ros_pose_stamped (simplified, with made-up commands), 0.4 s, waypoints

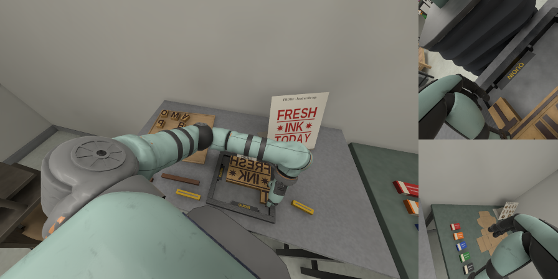R 398 -306 1459, 0 0 -100, 77 -64 0, 81, tips 13 -10 103, 18 89 104, 3 90 105. L 322 -32 934, 22 8 -97, 92 31 23, 37, tips 12 -5 104, 12 -73 105, 5 -37 62. Base. Head 35 50. Camera 73 43 1473, 49 37 -78, 58 -81 -2
right_pose: {position: {x: 0.3985, y: -0.3058, z: 1.4593}, orientation: {x: -0.907, y: -0.422, z: 0.000, w: 0.002}}
right_gripper: {position: 0.0806}
right_thumb: {thumb_x: 0.0126, thumb_y: -0.0103, thumb_z: 0.1033}
right_index: {index_x: 0.0178, index_y: 0.0890, index_z: 0.1043}
right_middle: {middle_x: 0.0034, middle_y: 0.0896, middle_z: 0.1053}
left_pose: {position: {x: 0.3222, y: -0.0325, z: 0.9342}, orientation: {x: 0.578, y: 0.808, z: 0.095, w: 0.066}}
left_gripper: {position: 0.0373}
left_thumb: {thumb_x: 0.0125, thumb_y: -0.0049, thumb_z: 0.1043}
left_index: {index_x: 0.0123, index_y: -0.0729, index_z: 0.1053}
left_middle: {middle_x: 0.0055, middle_y: -0.0368, middle_z: 0.0620}
base: {forward: 0.0000, left: 0.0000, turn_left: 0.000}
head: {pan: 0.619, tilt: 0.873}

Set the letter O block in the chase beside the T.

right_pose: {position: {x: 0.3986, y: -0.3054, z: 1.4593}, orientation: {x: -0.907, y: -0.422, z: 0.001, w: 0.002}}
left_pose: {position: {x: 0.3286, y: 0.0014, z: 0.9457}, orientation: {x: 0.505, y: 0.856, z: 0.093, w: 0.057}}
left_gripper: {position: 0.0371}
left_thumb: {thumb_x: 0.0123, thumb_y: -0.0051, thumb_z: 0.1043}
left_index: {index_x: 0.0123, index_y: -0.0727, index_z: 0.1053}
left_middle: {middle_x: 0.0055, middle_y: -0.0369, middle_z: 0.0615}
head: {pan: 0.618, tilt: 0.872}
